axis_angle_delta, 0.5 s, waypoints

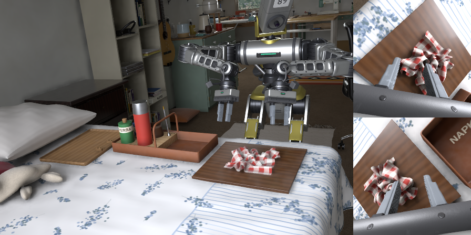R 547 -104 166, 42 -5 -90, -53 -82 -21, 44. L 559 123 166, 43 2 -90, 48 -85 21, 44. Base. Camera 1878 351 641, -85 -43 -30, -42 90 -11

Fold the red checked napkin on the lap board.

right position: 12.6 3.4 -8.1; rotation: -0.46 -0.21 0.86 31.9
left position: 14.0 -1.2 -8.2; rotation: 0.40 -0.22 -0.89 35.7
base: 0.0 0.0 0.0
